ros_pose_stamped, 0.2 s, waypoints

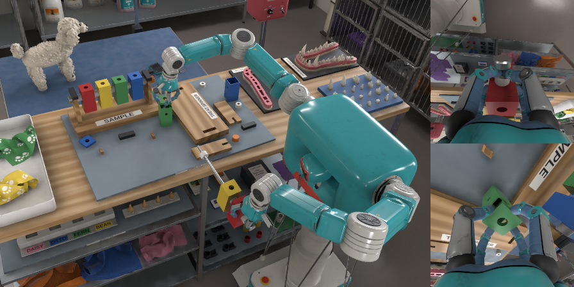R 443 -610 143, 11 -17 -98, -20 -97 15, 43, tips 0 -27 122, 28 0 122, 0 29 122, -29 0 122. L 425 56 132, 3 -26 -96, 64 75 -18, 36, tips 0 10 121, 10 0 123, 0 -40 122, -40 0 122. Base. Camera 949 737 1256, -36 -63 -69, -89 44 6
right_pose: {position: {x: 0.4430, y: -0.6101, z: 0.1432}, orientation: {x: 0.990, y: -0.097, z: 0.064, w: 0.080}}
right_gripper: {position: 0.0428}
right_thumb: {thumb_x: 0.0000, thumb_y: -0.0271, thumb_z: 0.1224}
right_index: {index_x: 0.0275, index_y: 0.0000, index_z: 0.1223}
right_middle: {middle_x: 0.0000, middle_y: 0.0291, middle_z: 0.1223}
right_ring: {ring_x: -0.0288, ring_y: 0.0000, ring_z: 0.1220}
left_pose: {position: {x: 0.4254, y: 0.0561, z: 0.1316}, orientation: {x: 0.335, y: 0.933, z: -0.120, w: 0.058}}
left_gripper: {position: 0.0362}
left_thumb: {thumb_x: 0.0000, thumb_y: 0.0096, thumb_z: 0.1214}
left_index: {index_x: 0.0102, index_y: 0.0000, index_z: 0.1226}
left_middle: {middle_x: 0.0000, middle_y: -0.0400, middle_z: 0.1224}
left_ring: {ring_x: -0.0396, ring_y: 0.0000, ring_z: 0.1223}
base: {forward: 0.0000, left: 0.0000, turn_left: 0.000}

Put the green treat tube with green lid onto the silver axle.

right_pose: {position: {x: 0.4439, y: -0.6102, z: 0.1358}, orientation: {x: 0.990, y: -0.097, z: 0.064, w: 0.080}}
right_gripper: {position: 0.0280}
right_thumb: {thumb_x: 0.0000, thumb_y: 0.0065, thumb_z: 0.1012}
right_index: {index_x: -0.0164, index_y: 0.0000, index_z: 0.0890}
right_middle: {middle_x: 0.0000, middle_y: -0.0159, middle_z: 0.0894}
right_ring: {ring_x: 0.0151, ring_y: 0.0000, ring_z: 0.0909}
left_pose: {position: {x: 0.4253, y: 0.0561, z: 0.1330}, orientation: {x: 0.335, y: 0.932, z: -0.125, w: 0.060}}
left_gripper: {position: 0.0212}
left_thumb: {thumb_x: 0.0020, thumb_y: -0.0123, thumb_z: 0.1062}
left_index: {index_x: -0.0278, index_y: 0.0080, index_z: 0.0856}
left_middle: {middle_x: 0.0090, middle_y: 0.0010, middle_z: 0.1013}
left_ring: {ring_x: 0.0025, ring_y: 0.0050, ring_z: 0.1002}
base: {forward: 0.0001, left: 0.0000, turn_left: 0.000}
